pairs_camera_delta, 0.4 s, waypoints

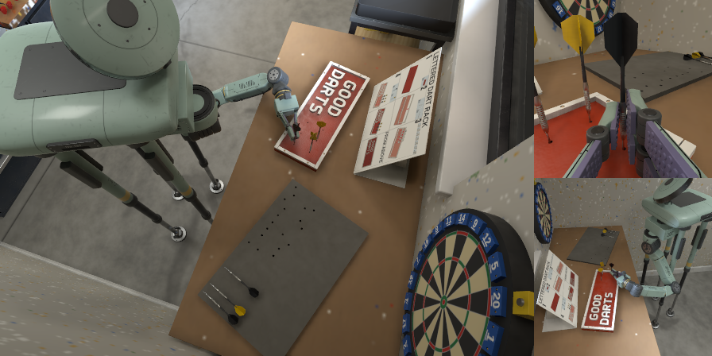R 102 -162 1165, 24 94 -24, -97 23 -8, 7. Base. Camera 1096, -3 -37 -93

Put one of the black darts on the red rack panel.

position x=+0 y=+0 z=+1 rotation rx=+0.3 ry=+0.2 rz=-0.1 grip=+11 | base forward=+0 left=+0 turn_left=+0.0
